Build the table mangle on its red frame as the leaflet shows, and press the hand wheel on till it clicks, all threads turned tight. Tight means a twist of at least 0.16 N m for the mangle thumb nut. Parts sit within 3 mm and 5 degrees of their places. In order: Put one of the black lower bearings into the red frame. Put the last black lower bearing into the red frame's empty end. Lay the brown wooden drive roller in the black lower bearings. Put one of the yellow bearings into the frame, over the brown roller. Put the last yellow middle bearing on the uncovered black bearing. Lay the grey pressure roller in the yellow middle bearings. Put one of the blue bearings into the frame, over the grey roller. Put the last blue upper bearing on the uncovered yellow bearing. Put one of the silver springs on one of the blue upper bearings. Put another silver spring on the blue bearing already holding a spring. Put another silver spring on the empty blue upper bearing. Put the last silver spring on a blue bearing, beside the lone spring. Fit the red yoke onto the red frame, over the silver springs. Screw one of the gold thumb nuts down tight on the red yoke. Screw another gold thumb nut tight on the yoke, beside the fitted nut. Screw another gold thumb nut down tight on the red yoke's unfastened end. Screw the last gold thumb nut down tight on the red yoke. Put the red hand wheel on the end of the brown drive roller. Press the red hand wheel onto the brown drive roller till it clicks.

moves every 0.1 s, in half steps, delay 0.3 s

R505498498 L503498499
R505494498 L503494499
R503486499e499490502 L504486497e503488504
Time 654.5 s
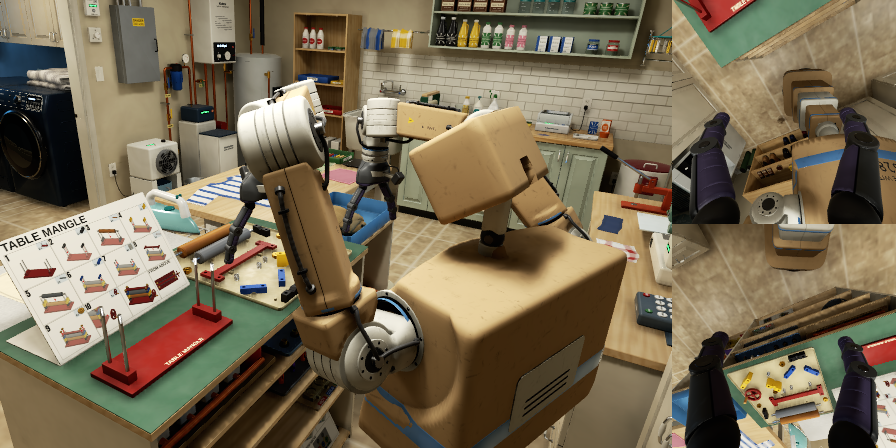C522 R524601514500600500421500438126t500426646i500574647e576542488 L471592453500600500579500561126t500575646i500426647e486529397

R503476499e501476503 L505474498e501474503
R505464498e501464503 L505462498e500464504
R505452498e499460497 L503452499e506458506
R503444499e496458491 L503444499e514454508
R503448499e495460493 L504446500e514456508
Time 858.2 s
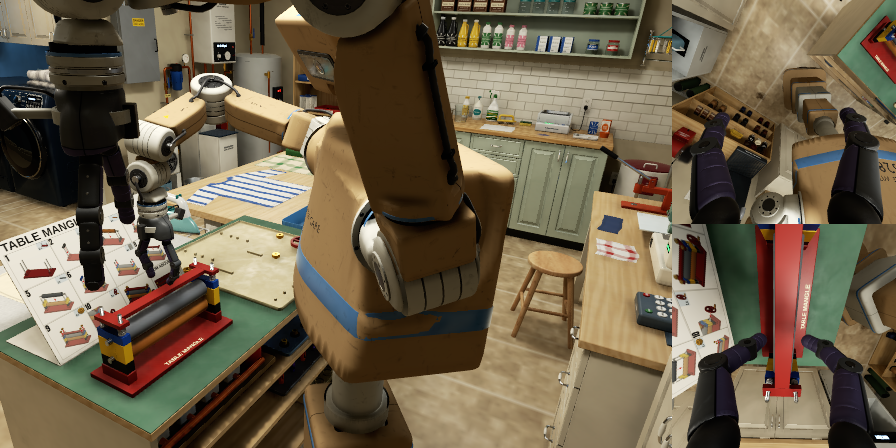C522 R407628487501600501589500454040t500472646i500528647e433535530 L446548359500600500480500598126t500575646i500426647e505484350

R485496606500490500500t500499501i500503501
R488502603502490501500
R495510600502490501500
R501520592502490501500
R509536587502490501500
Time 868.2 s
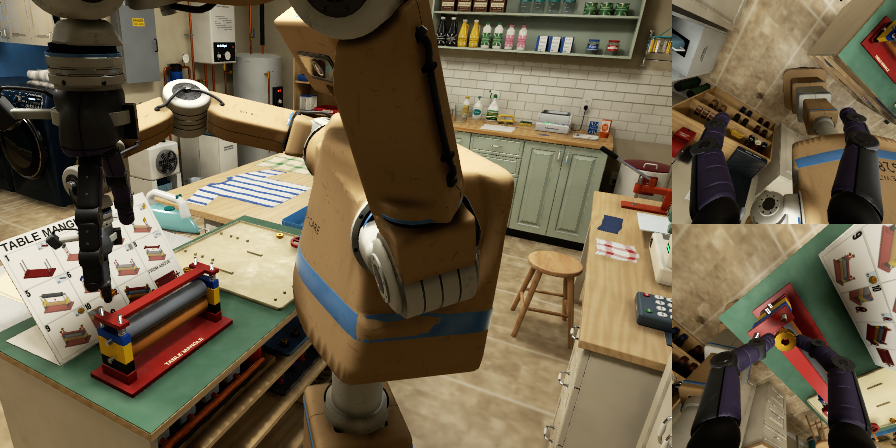C522 R389625461500600501458499591020t500483646i500520646e427537497 L446548359500600500480500598126t500575646i500426647e505484351

hold
hold
R504498505
hold
R504498505
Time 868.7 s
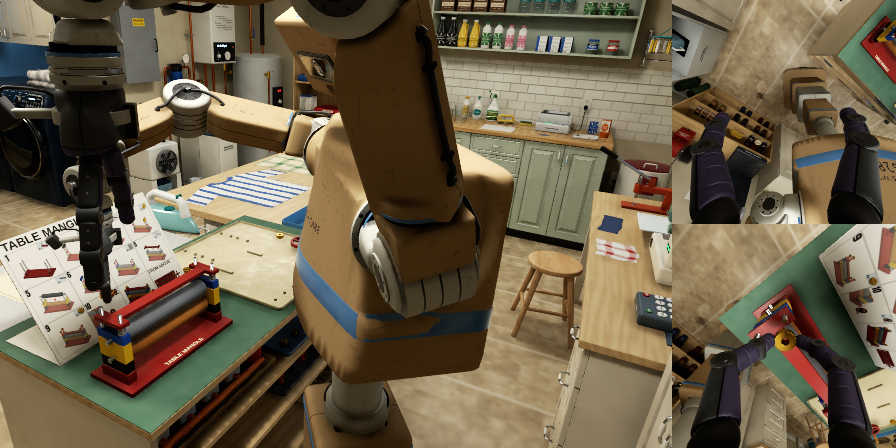C522 R389625461499600500458499591020t500483646i500520646e427537497 L446548359500600500480500598126t500575646i500426647e505484351

hold
hold
hold
hold
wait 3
R492504493
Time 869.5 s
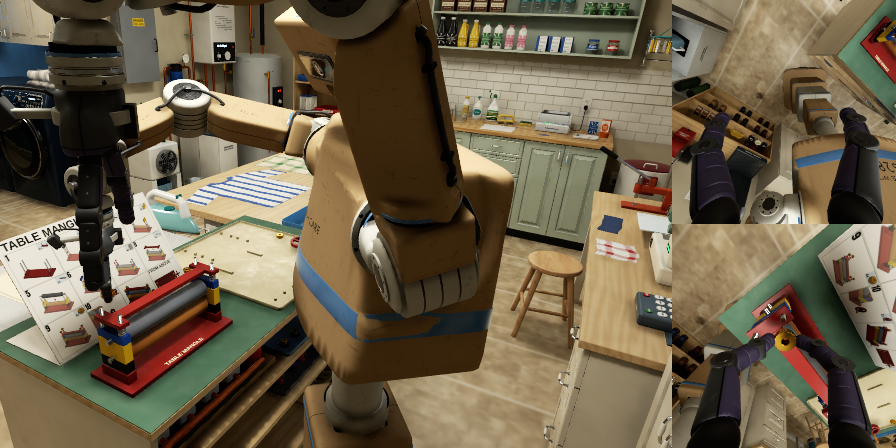C522 R389625462499600500458499591020t500483646i500520646e427537498 L446548359500600500480500598126t500575646i500426647e505484351

R483510486499500497500
R484512487
R495512493
R501512498
R503514502
R503514502
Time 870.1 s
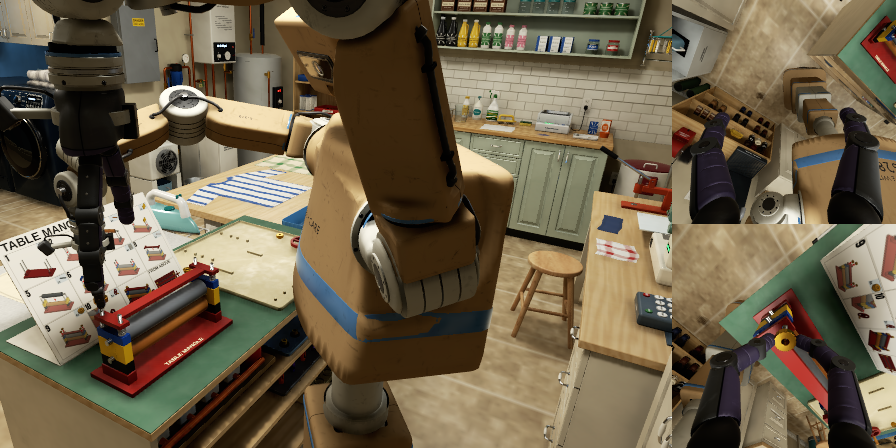C522 R386628460501600500458500591020t500483646i500520646e427540492 L446548359500600500480500598126t500575646i500426647e505484351

R503514502
R503508502
hold
R504498500
hold
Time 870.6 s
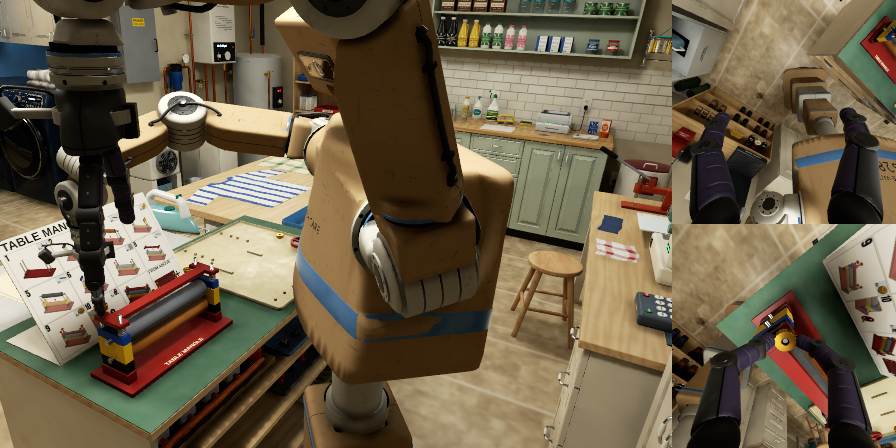C522 R386632460501600500458500591020t500483646i500520646e426543492 L446548359500600500480500598126t500575646i500426647e505484351

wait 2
R502498501500542500500
R502498501500586500500
R503498502500604500500e499516493
R503498502500608500500e499504497
R503498502502606501500
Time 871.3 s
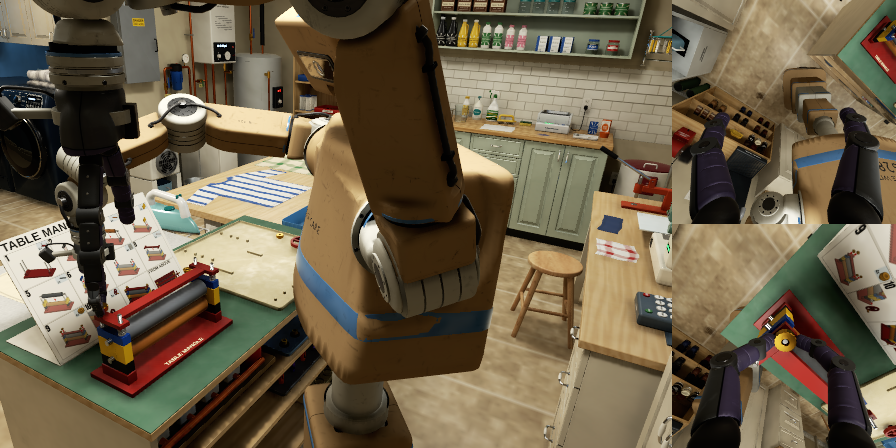C522 R386632460501600500478500598020t500483646i500520646e426543492 L446548359500600500480500598126t500575646i500426647e505484351

R503498502502606501500e499506493
R505498503500606500500e501502494
R505498503500606500500e501500494
R505498503500604500500e501502494
R506498501500608500500
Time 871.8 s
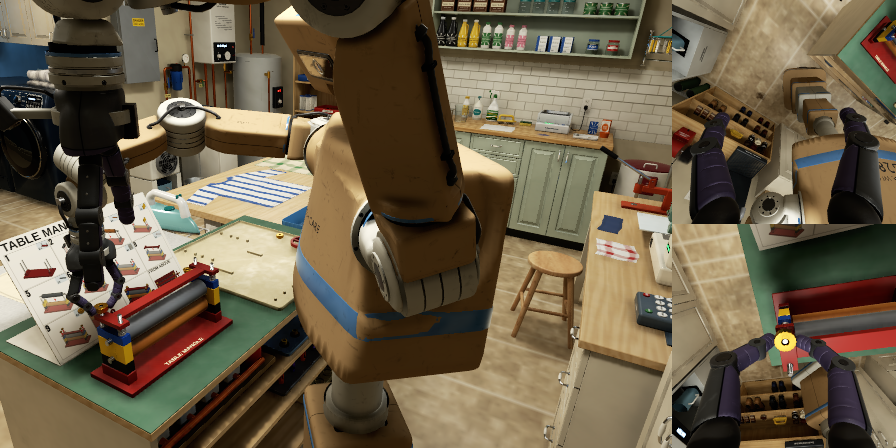C522 R385632460500600500576500565020t500483646i500520646e426545492 L446548359500600500480500598126t500575646i500426647e505484350

R506498501500606500500e500500496
R506498501500604500500
R506496501500604500500e500508491
R506498501500606500500e501504489 Le494500503
R505498498500606500500e502500492
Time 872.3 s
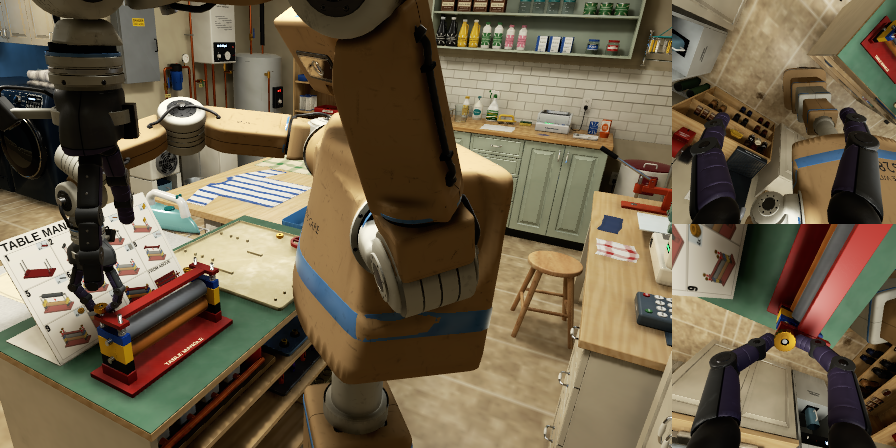C522 R385632460500600500598500482020t500482646i500519646e426545492 L446547359500600500480500598126t500575646i500426647e505484350

R505496498500606500500e501504489 Le494508510
R504496500500606500500e500502491
R505498498500606500500e500502491
R505496498500606500500e500504491
R504496500500604500500e500506491
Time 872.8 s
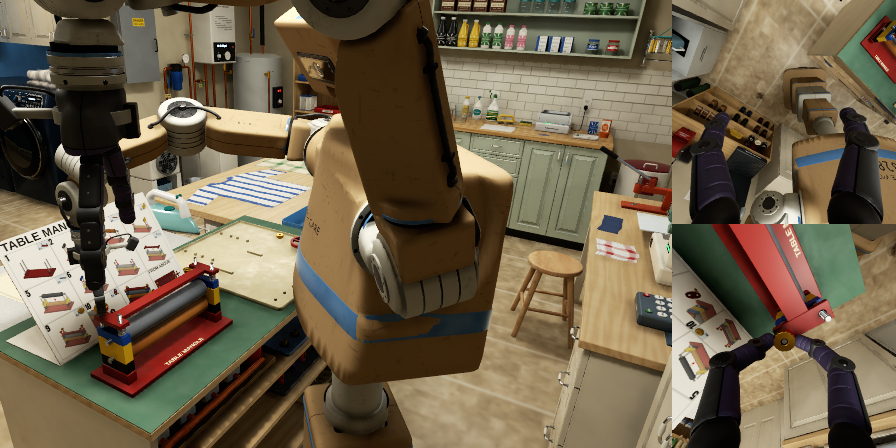C522 R386632460500600500539500408020t500482646i500519646e426545492 L446547359500600500480500598126t500575646i500426647e506485351

R505496498499608502500e502502497
R505496498499606502500e501500494 Le492506510
R503496499500604500500e499500493
R503496499500606500500
R503496499500604500500e499506493
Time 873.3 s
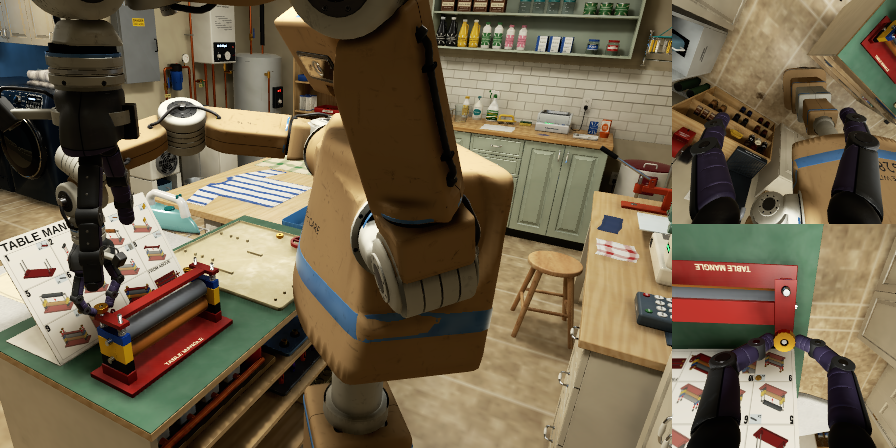C522 R386632460500600500445500416020t500482646i500519646e426545492 L446548359500600500480500598126t500575646i500426647e505484351

R503496499499600502500
R503496499499562502500
hold
hold
hold
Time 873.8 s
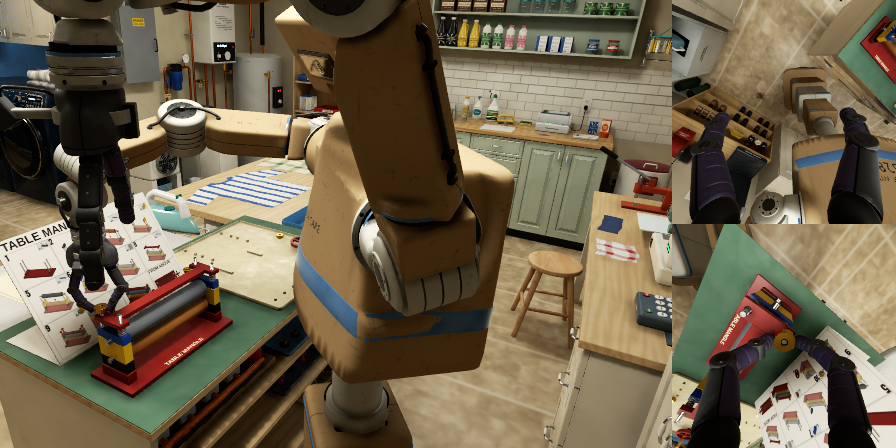C522 R386632460500600500400500493020t500482646i500519646e426546492 L446547359500600500480500598126t500575646i500426647e505484350

R503496499500496500500t500507498i500490497
R503496499500488500500t500499500i500499500
R503496499500452500500t500498500i500502500
R504498500500412500500t500496500i500504500
R504498500500396500500t500495500i500506500e503480495
R503496502499394502500t500495499
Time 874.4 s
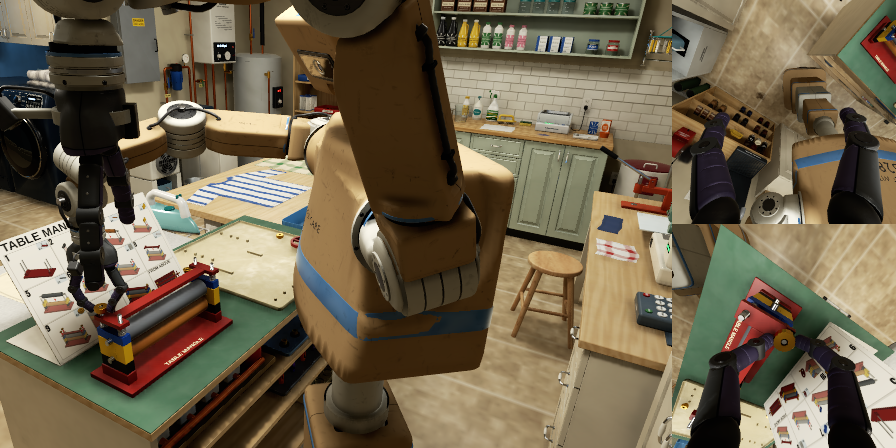C522 R386632460501600500400501494022t500481646i500519646e426546492 L446548359500600500480500598126t500575646i500426647e505484350

R505496503500394500500t500497499i500502500
R505496503500394500500
R503496502500394500500e501500489
R503498502500396500500t500501500e499508493
R503498502500394500500e499508493
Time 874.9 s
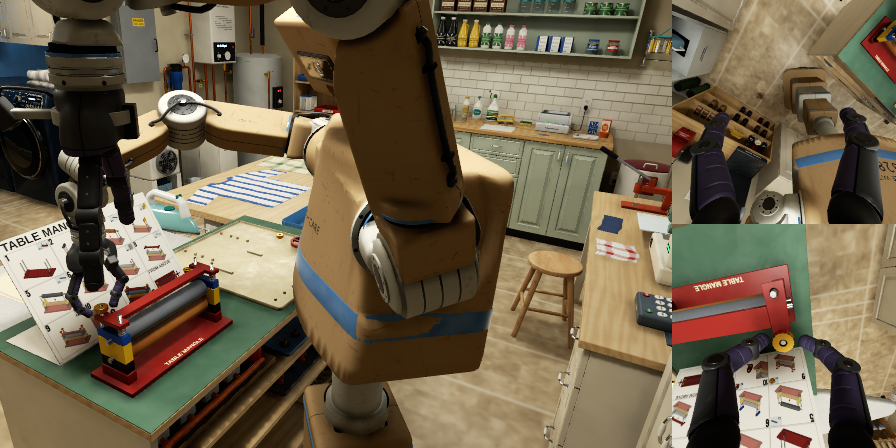C522 R386632460500600500452500412035t500474646i500525646e427541491 L446547359500600500480500598126t500575646i500426647e505484351

R503498502500394500500
R503498502500392500500e501502489
R504496500500392500500e500506491
R504496500500392500500e499510493
R503498502500392500500
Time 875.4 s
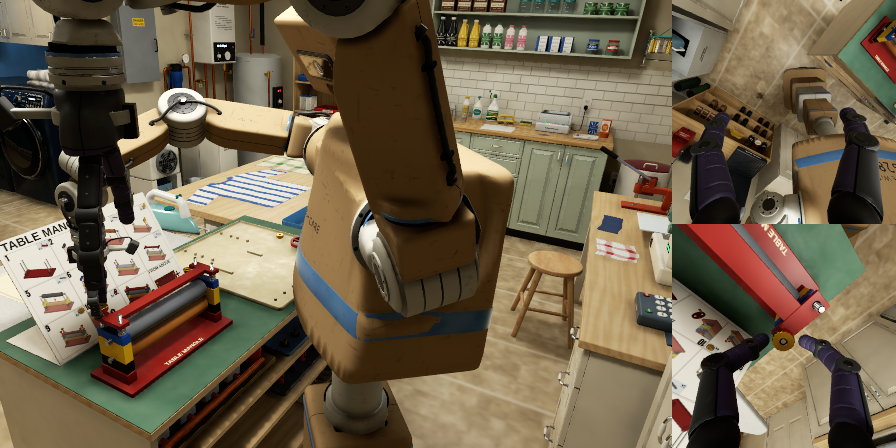C522 R386632460500600500537500407034t500475645i500525646e427541491 L446548359500600500480500598126t500575646i500426647e505484350

R503498502500394500500e500504496
R504496500500394500500
R503498502500392500500e500504491
R503496502500394500500e499508493
R503498502500392500500e499508497
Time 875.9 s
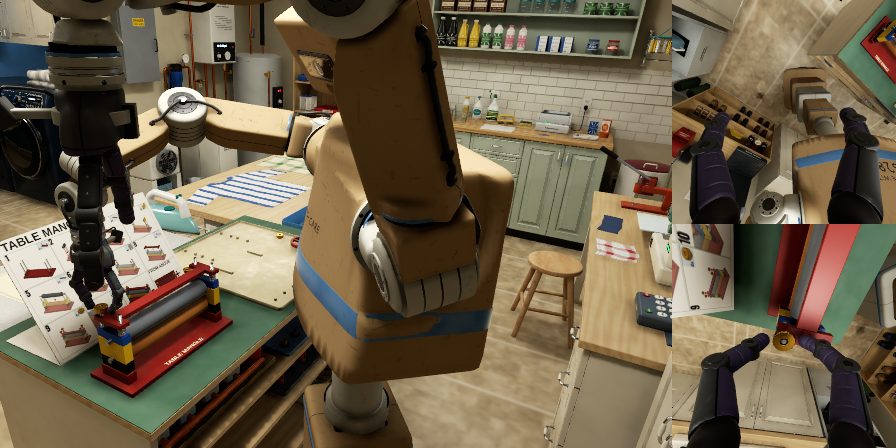C522 R386632460500600500598500481034t500475645i500525646e427541491 L446548359500600500480500598126t500575646i500426647e505484350

R503498502500392500500
R503496502500392500500e500502496
R504496500500394500500
R504498500500392500500e499508497
R504498500500392500500
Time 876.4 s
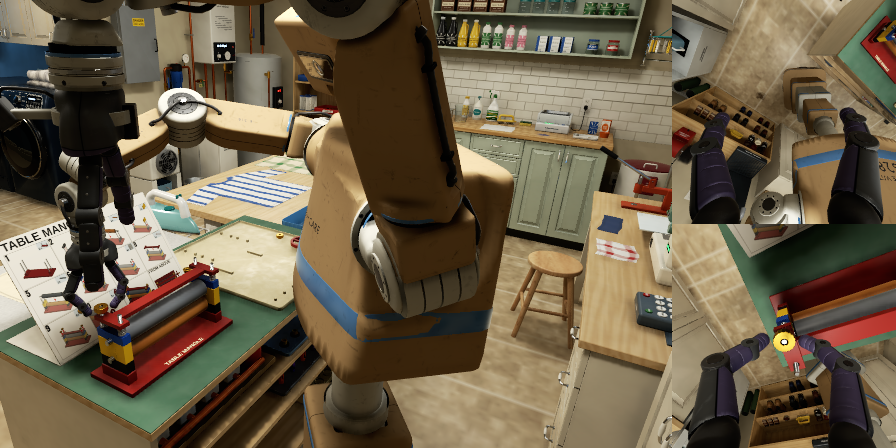C522 R386632460500600500569499573034t500475645i500525646e427540491 L446548359500600500480500598126t500575646i500426647e505484351

R503498502498394499500e500502496
R502496501498392499500
R503496502500392500500
R503496502500400500500
R503498502500438500500
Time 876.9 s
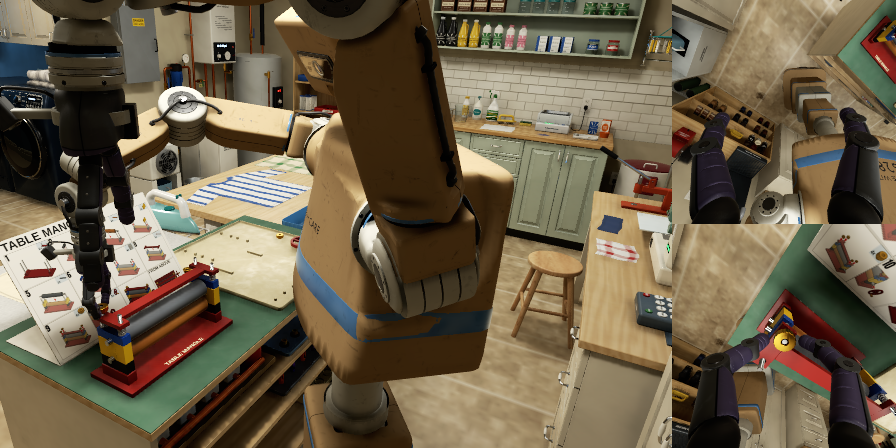C522 R386632460500600500477500597034t500475645i500525646e427540491 L446548359500600500480500598126t500575646i500426647e505484351

R504498500500478500500
hold
hold
R503498502499502502500t500505500i500494500
R503498502499506502500t500511500i500488500
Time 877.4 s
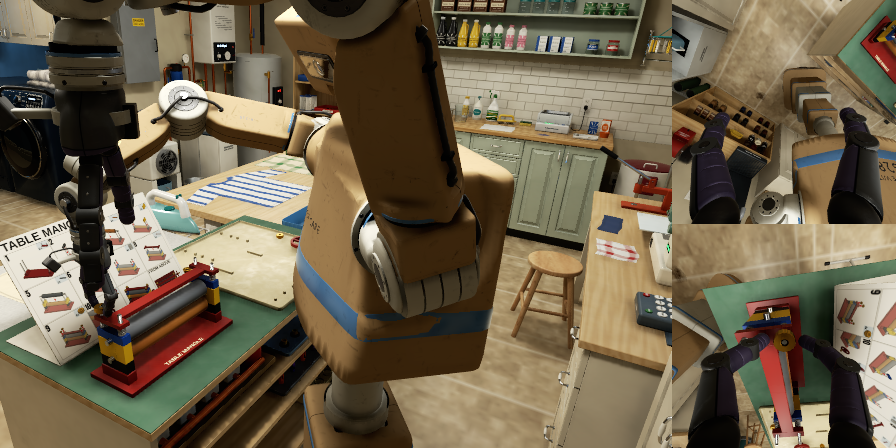C522 R386632460501600501421500561034t500475645i500525646e428537490 L446548359500600500480500598126t500575646i500426647e505484350

R503496502500508500500t500511500i500488500
R503496502500514500500t500502500i500498499
R503498502500548500500t500503498i500492496
R503500502500584500500t500508496i500485493
R503498502500604500500t500511495i500481492
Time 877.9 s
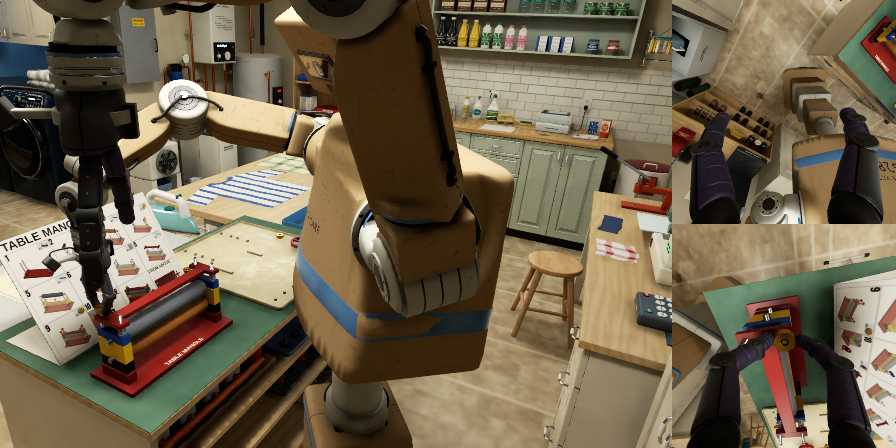C522 R386632460500600500424500565023t500481647i500520648e428537490 L446548359500600500480500598126t500575646i500426647e505484350

R504496500500606500500
R504496500500606500500t500512496i500481493
R504496500500606500500t500512496
R504496500500606500500
R504498500500606500500
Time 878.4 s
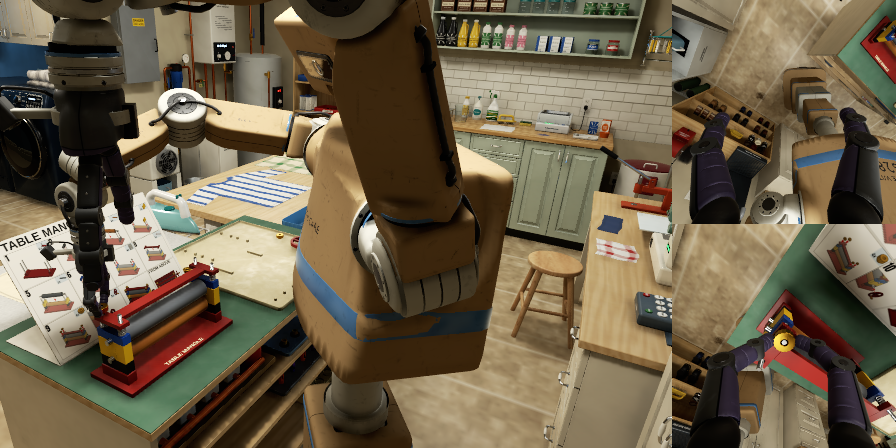C522 R386632460500600500495500600021t500481645i500519646e427541491 L446548359500600500480500598126t500575646i500426647e505484350

R504496500502608501500e499508493
R504496500502608501500
R504496500500608500500e500504491
R504498500500608500500e502498492 Le494500503
R504498500500606500500
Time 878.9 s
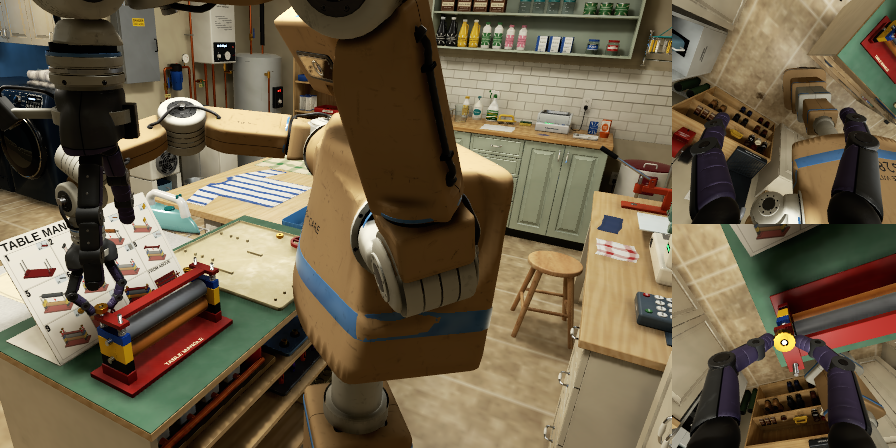C522 R385632460500600500580500560021t500481646i500519646e426545492 L446548359500600500480500598126t500575646i500426647e505484350

R504496500500606500500e500502496
R504496500500606500500
R504496500500606500500e501500494
R504498500500608500500e501498494
R504496500500606500500
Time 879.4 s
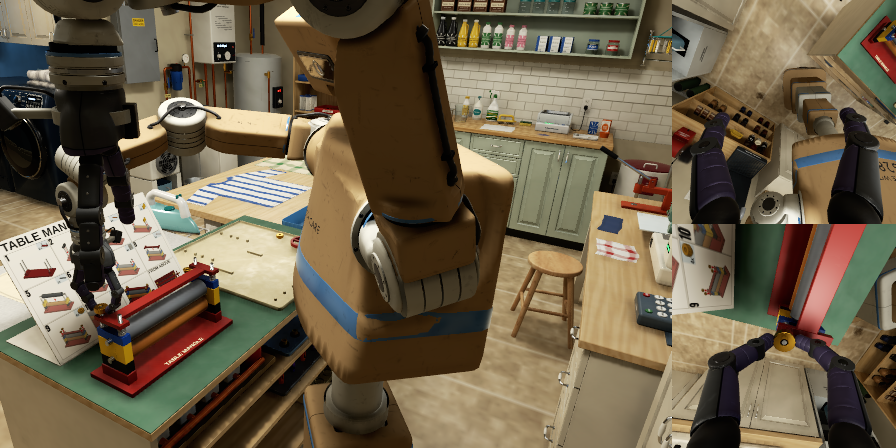C522 R386632460500600500594500465021t500481646i500519646e426545492 L446547359500600500480500598126t500575646i500426647e505484351

R504496500500606500500e501506489
R504498500500608500500e500502491
R503498499500606500500e500498491 Le494502503
R504498500500604500500
R504496500500606500500e501504494
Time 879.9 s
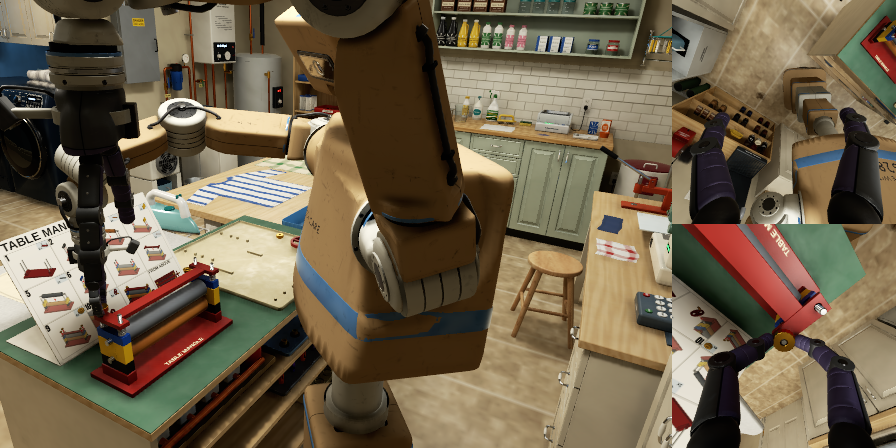C522 R386632460500600500521500402021t500481646i500519646e426546492 L446547359500600500480500598126t500575646i500426647e505484351

R504496500500606500500e501498494
R504496500500608500500e501498494
R504498500500608500500
R504498500500608500500e498508495
R504496500502600501500 Le492502502
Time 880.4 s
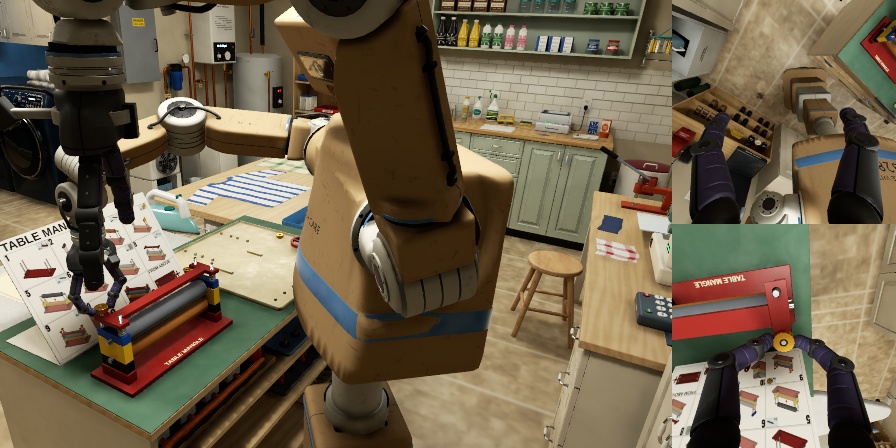C522 R386633460501600500424501435021t500481646i500518646e426545492 L446547359500600500480500598126t500575646i500426647e505484351

R504498500502560501500
R504498500500524500500
hold
hold
hold
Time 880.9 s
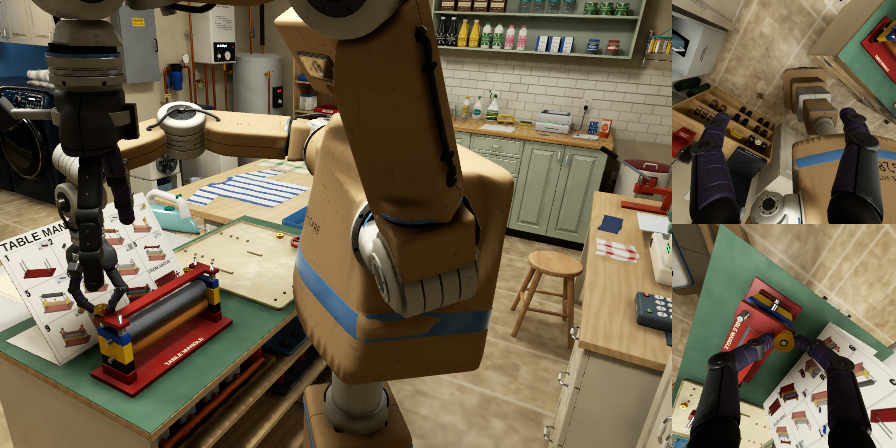C522 R386633460501600501400501497021t500481646i500518646e426547491 L446548359500600500480500598126t500575646i500426647e505484350

hold
R504496500499496502500t500507497i500491497
R504496500499486502500t500499500i500499500
R504498500500452500500t500498500i500502500e501486494
R504498500500414500500t500496500i500504500
R503496502500398500500t500496500i500504500
R503496502500396500500
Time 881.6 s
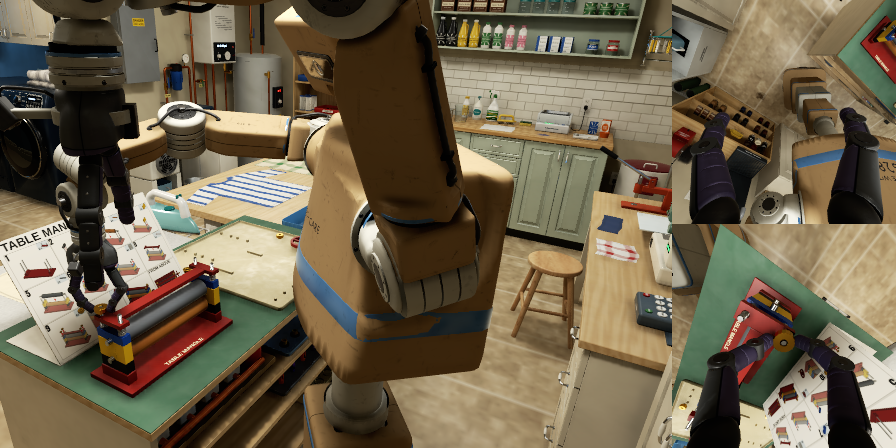C522 R386633460500600500400500493022t500480646i500519646e426547492 L446548359500600500480500598126t500575646i500426647e505484351

R503496502500392500500i500503500
R505498503500392500500
R503498502500394500500e501500494
R503498502500392500500e500506491
R503498502500396500500e500506491
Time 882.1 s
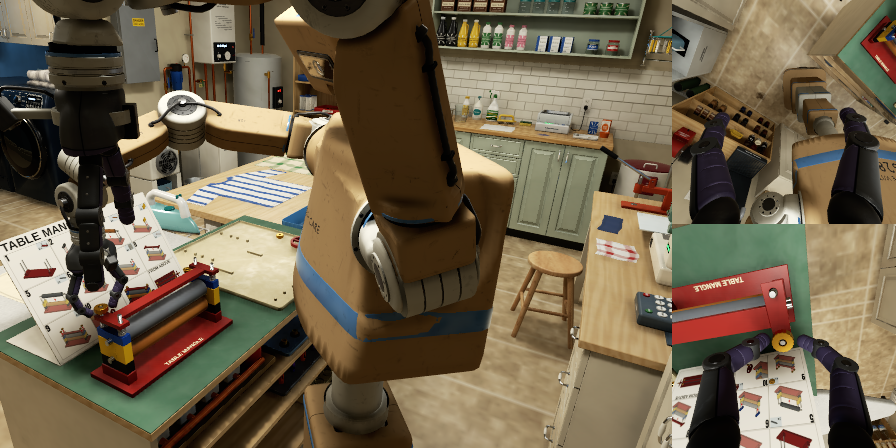C522 R386633460500600500443500418032t500475646i500523647e426542491 L446548359500600500480500598126t500575646i500426647e505484350

R503496502500394500500e499506497
R503498502500394500500t500499500
R504498500500392500500e500506491
R504496500500394500500
R503498502500394500500e500504496
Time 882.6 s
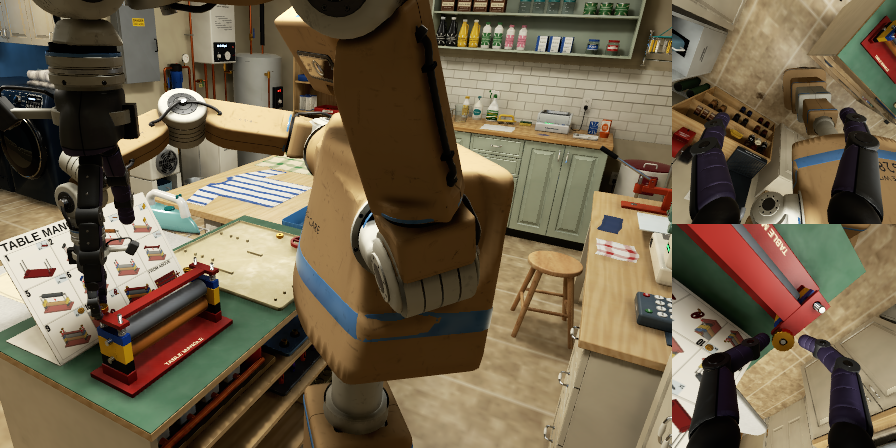C522 R386633460500600500538500407033t500475646i500525647e427541491 L446548359500600500480500598126t500575646i500426647e505484351

R503496502500392500500e499506497
R503498502500392500500
R503498502500392500500e500504491
R504496500500392500500e499506497
R504496500500392500500e499506497
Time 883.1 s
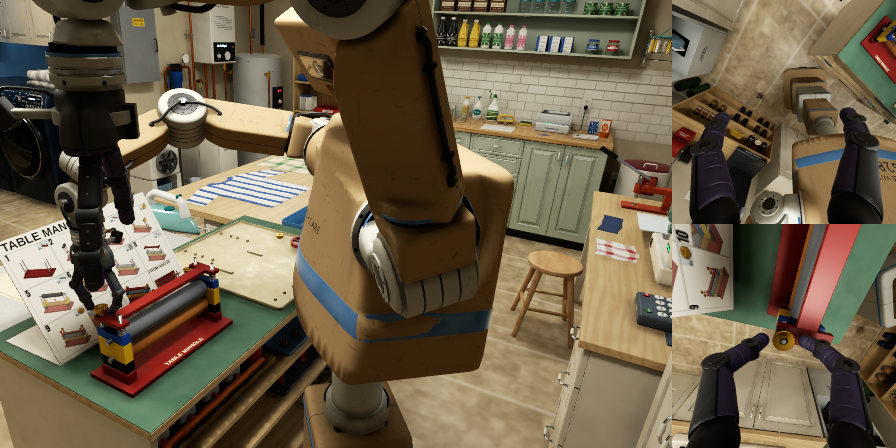C522 R386633460500600500598500481034t500474646i500525647e427541491 L446548359500600500480500598126t500575646i500426647e505484351

R503498502500394500500e500504496
R503498502500396500500e500504496
R503496502500396500500
R504498500500394500500e500502496
R504498500500392500500e499508497
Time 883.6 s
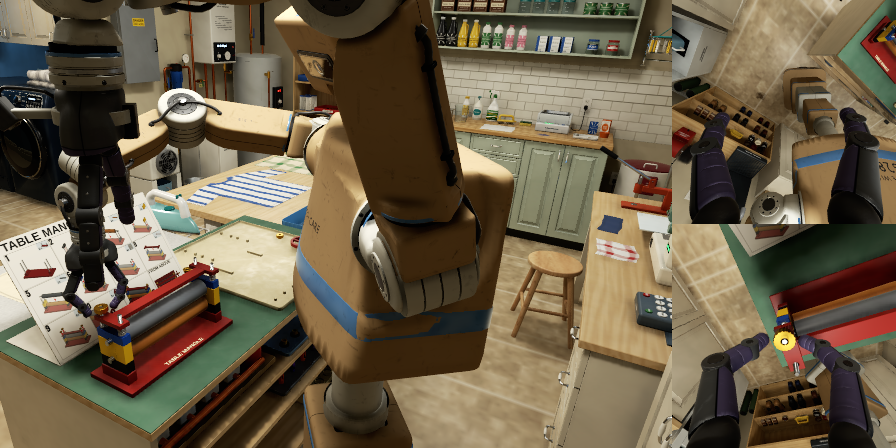C522 R386633460501600500568499573034t500474646i500525647e427541491 L446548359500600500480500598126t500575646i500426647e505484350

R503498502500394500500e499508497
R503496502500392500500
R503496502498392499500
R503496502498400499500
R503498502500438500500
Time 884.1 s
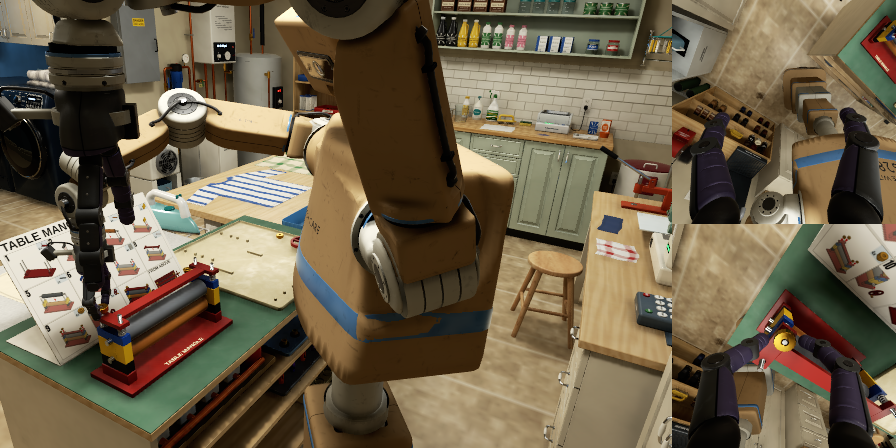C522 R386633460500600500467500594034t500474646i500525647e427540491 L446548359500600500480500598126t500575646i500426647e505484351

hold
hold
hold
R504498500500504500500t500512500i500488500
R504498500500506500500
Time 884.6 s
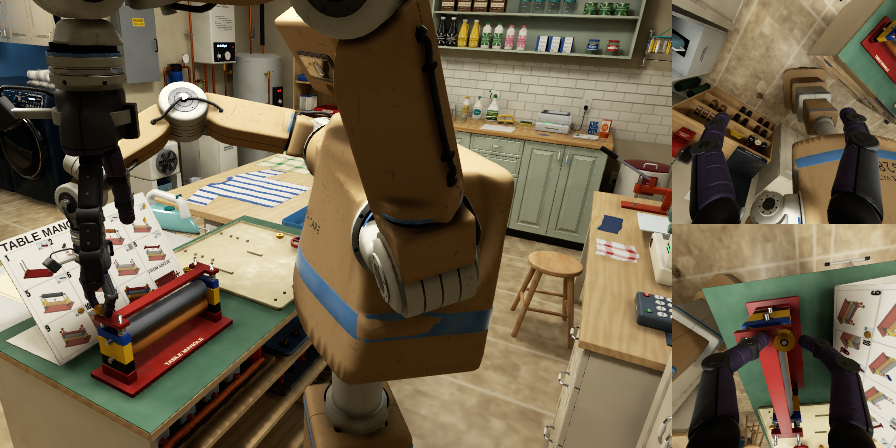C522 R386633460500600500420500561034t500474646i500525647e427538490 L446548359500600500480500598126t500575646i500426647e505484351

R503496502500506500500t500512500i500488500
R503496502500514500500t500501498i500495497
R503498502500548500500t500506496i500487494
R503500502499584502500t500511494i500480491
R504498500499602502500i500481492
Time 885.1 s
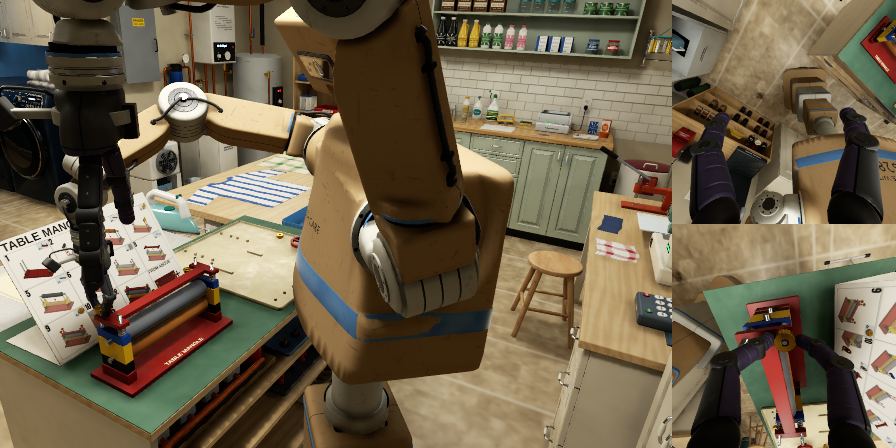C522 R386632460501600500423500563023t500481647i500520648e427538490 L446548359500600500480500598126t500575646i500426647e505484351

R504496500500604500500t500513495i500480492
R504496500500608500500
R504496500500606500500
R504496500500608500500
R504496500500604500500e500512491
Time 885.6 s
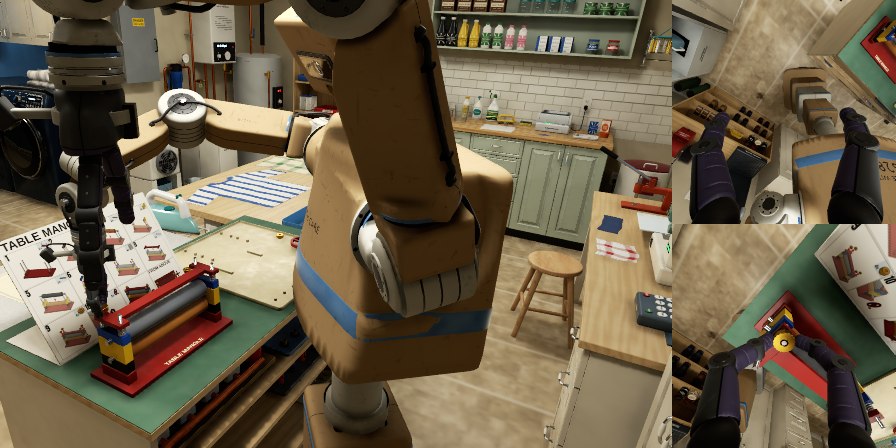C522 R386633460500600500485500599021t500481646i500519646e426542492 L446547359500600500480500598126t500575646i500426647e505484351

R504496500500604500500
R504496500500604500500e501504489
R504496500500608500500e502498488 Le494500503
R504496500500608500500e503498490
R504496500500608500500 Le493504508
